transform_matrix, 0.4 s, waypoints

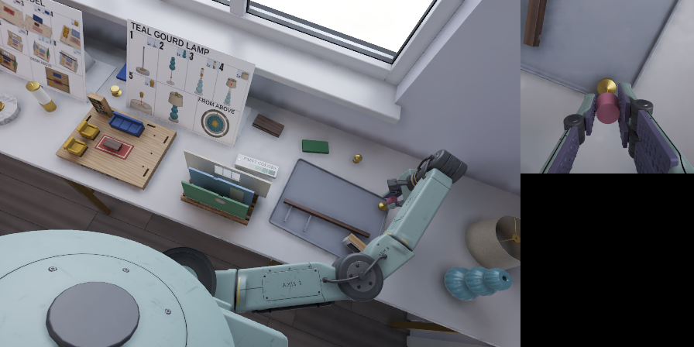R 701 -476 84, 1 0 -100, 95 31 1, 23. Base. Camera 211 -86 911, 44 4 -90, 34 -93 12
matrix: -0.308 0.951 0.011 0.701 0.951 0.308 0.000 -0.476 -0.004 0.010 -1.000 0.084; gripper: 0.023
base: 0.000 0.000 0.000

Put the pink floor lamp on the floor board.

matrix: -0.339 0.941 0.008 0.696 0.941 0.339 0.006 -0.413 0.003 0.009 -1.000 0.123; gripper: 0.016
